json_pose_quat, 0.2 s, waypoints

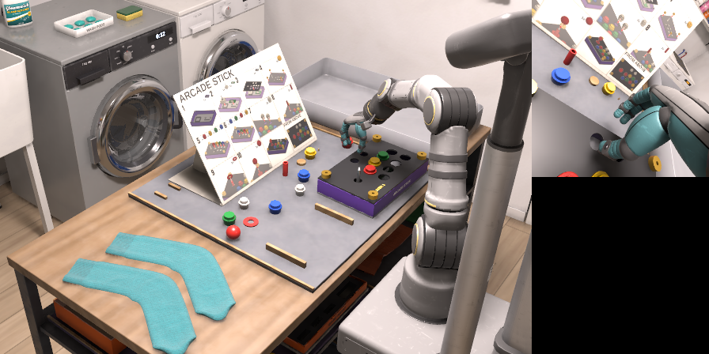R 440 -292 106, 0 0 -100, 96 -26 0, 37, tips 13 15 105, 18 64 105, 4 64 105. Base. Camera -305 1063 1023, 50 -66 -55, -79 -61 1
{"arm": {"position": [0.440, -0.292, 0.106], "rotation": [0.001, -0.795, -0.607, -0.001], "gripper": 0.037, "thumb": [0.013, 0.015, 0.105], "index": [0.018, 0.064, 0.105], "middle": [0.004, 0.064, 0.105]}, "base": [0.000, 0.000, 0.000]}

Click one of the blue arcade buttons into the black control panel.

{"arm": {"position": [0.483, -0.245, 0.101], "rotation": [0.001, -0.803, -0.596, -0.002], "thumb": [0.013, 0.014, 0.105]}}
